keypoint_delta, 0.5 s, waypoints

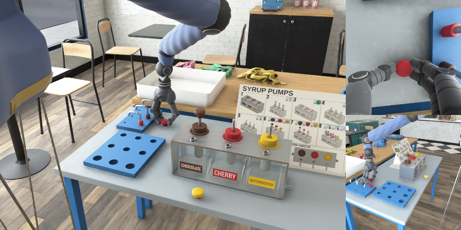R -50 699 1368, -1 100 2, -85 -3 53, 27, tips 0 -26 175, 15 23 177, -15 24 177. Base. Camera 727, -1 44 90, 100 2 0

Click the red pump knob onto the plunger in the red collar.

R520441472487499508512500493t500531486i500475490m500475490 B500500500
